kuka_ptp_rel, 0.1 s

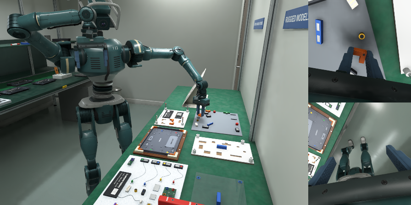R joints 130 37 -100 103 -56 97 -115, 392 -141 464, 0 0 -100, 0 -100 0, 110. L joints 65 90 -105 82 -85 50 -86, 292 602 51, 0 2 -100, -97 -22 -1, 27. Torso joints 487. Base. Camera 1384 -361 616, -83 45 -32, 48 88 0

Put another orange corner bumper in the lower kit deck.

L: PTP_REL {A1 -1.06, A2 2.18, A3 0.08, A4 6.57, A5 -4.54, A6 -1.00, A7 -0.96}
L: GRIP(0.3)
